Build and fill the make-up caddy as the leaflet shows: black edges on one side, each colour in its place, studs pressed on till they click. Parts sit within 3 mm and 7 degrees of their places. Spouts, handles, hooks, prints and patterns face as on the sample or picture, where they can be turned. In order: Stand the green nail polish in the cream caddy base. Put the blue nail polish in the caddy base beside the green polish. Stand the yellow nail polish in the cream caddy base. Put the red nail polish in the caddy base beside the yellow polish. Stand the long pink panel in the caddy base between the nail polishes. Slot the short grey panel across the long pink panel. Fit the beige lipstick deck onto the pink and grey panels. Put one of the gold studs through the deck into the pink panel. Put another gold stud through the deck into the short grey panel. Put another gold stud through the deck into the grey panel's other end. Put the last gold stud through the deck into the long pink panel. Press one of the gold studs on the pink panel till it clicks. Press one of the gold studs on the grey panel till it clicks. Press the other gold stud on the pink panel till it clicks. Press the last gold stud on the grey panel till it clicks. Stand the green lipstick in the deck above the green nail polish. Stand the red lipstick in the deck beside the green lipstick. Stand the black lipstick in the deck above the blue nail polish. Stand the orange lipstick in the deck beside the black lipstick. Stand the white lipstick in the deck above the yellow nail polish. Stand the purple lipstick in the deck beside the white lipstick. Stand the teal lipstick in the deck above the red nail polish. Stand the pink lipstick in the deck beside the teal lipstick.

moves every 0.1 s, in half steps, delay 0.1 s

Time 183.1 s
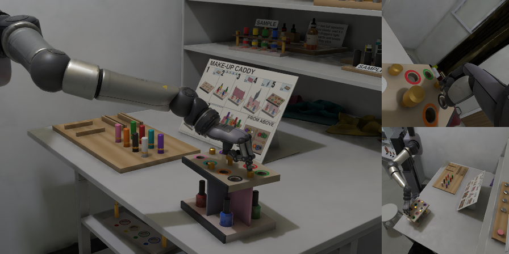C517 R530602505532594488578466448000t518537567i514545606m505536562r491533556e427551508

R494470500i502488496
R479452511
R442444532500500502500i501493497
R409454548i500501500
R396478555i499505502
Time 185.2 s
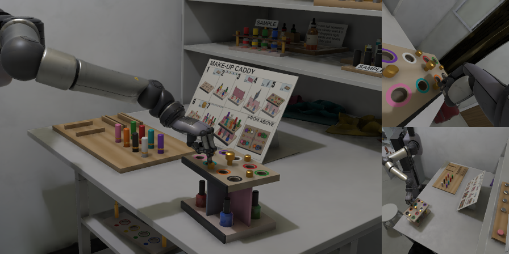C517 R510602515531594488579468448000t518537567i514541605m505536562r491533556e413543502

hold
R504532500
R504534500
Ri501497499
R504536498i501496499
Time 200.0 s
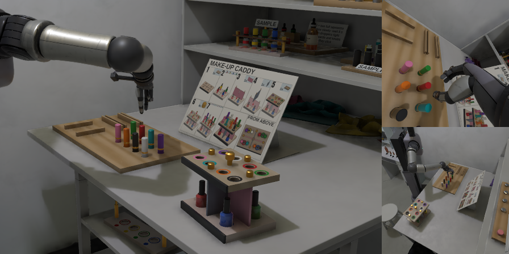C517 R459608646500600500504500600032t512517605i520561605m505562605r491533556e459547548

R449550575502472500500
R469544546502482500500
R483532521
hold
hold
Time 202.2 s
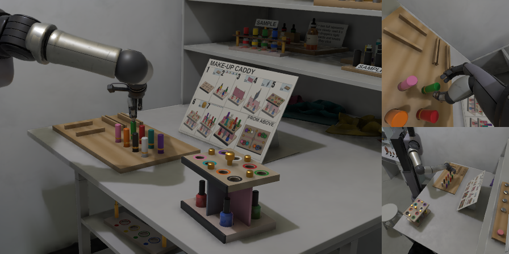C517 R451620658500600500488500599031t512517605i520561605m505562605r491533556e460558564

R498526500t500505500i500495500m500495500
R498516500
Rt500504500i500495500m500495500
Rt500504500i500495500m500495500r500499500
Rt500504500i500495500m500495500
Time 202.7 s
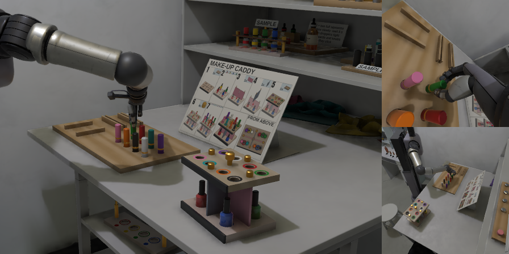C517 R451625658500600500488500599020t513523604i520555605m505556605r491534556e460559564

R498500500t500504500i500495500m500495500
Rt500499500i500499500m500495500
Rt500505499i499497499m500498499
Rt501511497i499496498m500497498r500500498
Rt501515496i499495498m500497498
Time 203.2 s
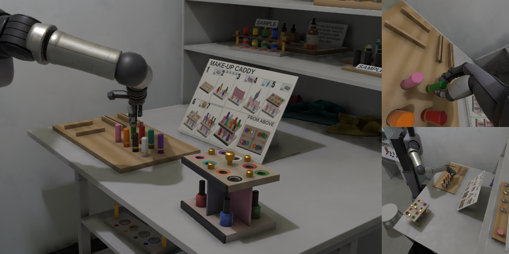C517 R451625658500600500488500599014t512524605i520551605m505551605r491533556e460560564

Rt501513496m500496498r500500497
R498496502t501513496i499493498m499494498
R498476502r500500498
R498452500i499492498m500493497r500500498
R503416492500504500500t501513496m500493497r500500498
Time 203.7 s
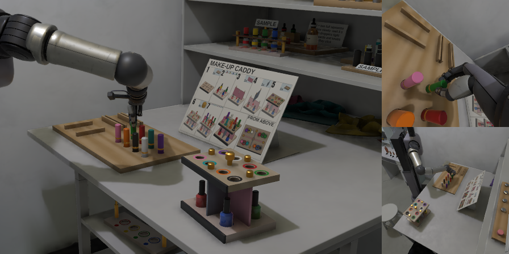C517 R451623658500600500488500599012t513526604i520551605m505552605r491533552e460558564

R511392479500508500500r500500498
R525384454500518500500r500500498
R539394428500528500500t502514495r500501498
R552414407500536500500
R561434394500542500500
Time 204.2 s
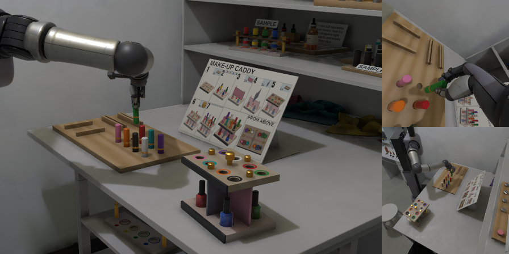C517 R456603650500600500499500600012t513526604i520551606m505551605r491534549e460548551

R568446384498546500500t501514496r500501498
R570452380498546500500
R570456380498548500500e445438400
R570458380500548500500
R570462380500548500500
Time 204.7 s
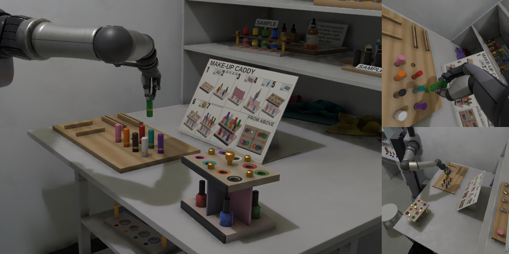C517 R470593627500600500530500595012t513526604i520551606m505551605r491535547e450536530

R570464378500548500500
R572468379500548500500
R572470377500550500500
R572470379500550500500
R572472377498550500500
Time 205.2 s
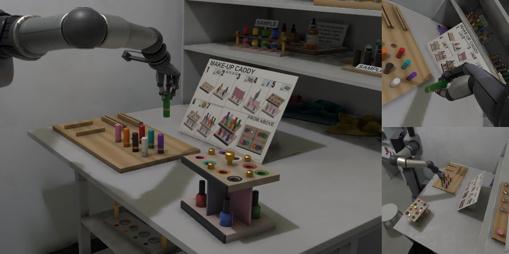C517 R485586602500600501561499580012t513526604i520551606m505551605r491535547e437527517

R572474377498550500500e450474469
R574478377498550500500e458476475
R574482377500550500500
R574484377500550500500
R574486377500550500500
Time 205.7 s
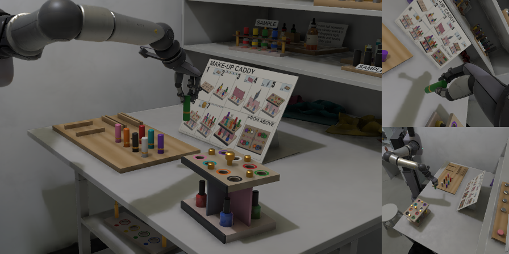C517 R500581577500600500584500554012t513526604i520551606m505551605r491535547e428523511

R575486375498550500500
R574490377498550500500
R574490377498550500500
R572494377498550500500
R572498377498550500500
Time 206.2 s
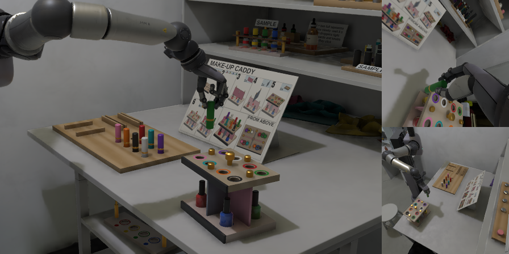C517 R515579551499600500598500521012t513526604i520551606m505551605r491535547e428523511

R574502377498550498500
R574504377498550498500
R574506377498550498500
R572510379498550500500
R568522388500546500500
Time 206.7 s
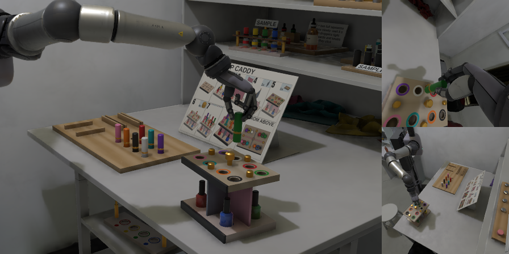C517 R531580526500600500599500487012t513526604i520551606m505551605r491535547e435526516

R559534404500540498500
R541544433498528498500
R523546461
R509534485
hold
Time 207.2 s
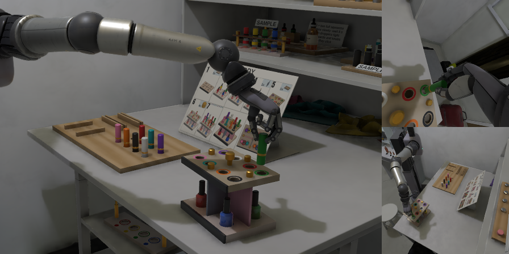C517 R540588510500600500594500465012t513526604i520551606m505551605r491535547e444533522

R500506500
Rt502514496i498492497r500501500
hold
R498500504
hold
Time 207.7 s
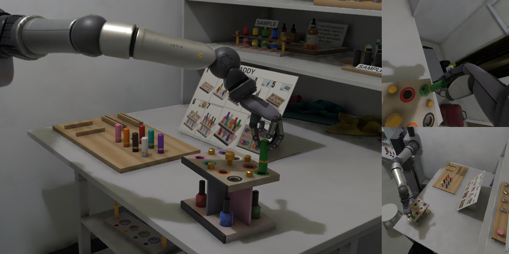C517 R541590509500600500594500465012t513526605i520551605m505551605r491536547e444533523

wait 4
R498496504
hold
hold
R498498504
hold
hold
hold
R496502504502502500500
R494508504504502498500
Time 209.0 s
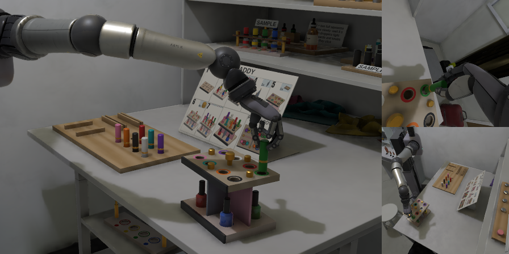C517 R541590509500600500594500465012t513526605i520551605m505551605r491536547e444533522

R494512504
R496512504502500498500
R498512504
R498512504
R498514504
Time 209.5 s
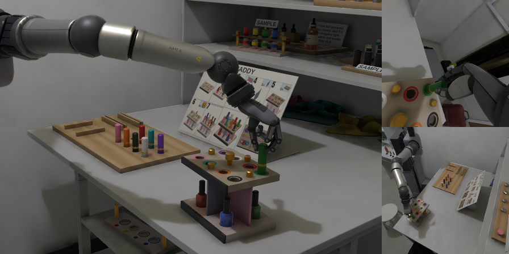C517 R540593510501600502593500464012t513526605i520551605m505551605r491536547e444533522

R498512502
R498508502
R498504502
hold
hold
Rt501514495
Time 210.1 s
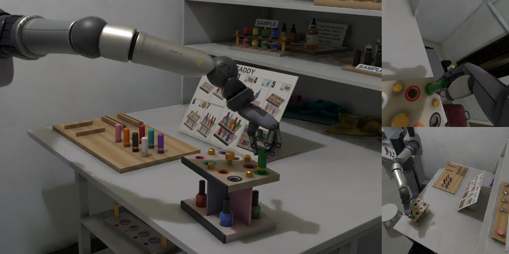C517 R540594510501600502593500464012t513526605i520551605m505551605r491536547e444534522

hold
Rt500508498i499496499m500497499
R498498502t500501500i500499500m500499500
Rt500499500i500501500m500501500
Rt500498500i500503500m500503500
Rt500497500i500504500m500504500
Rt500494500i500508500m500507500r500499502
Rt500495500i500506500r500499504
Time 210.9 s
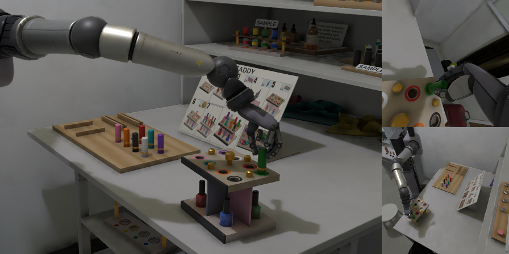C517 R540594510501600502593500465019t512523605i520554606m505555605r491536547e444534522

Rt500497500r500498505
Rr500498505
R498494504r500499504
R498480504r500500503
R498462504t500498500i500502500m500502500r500500502
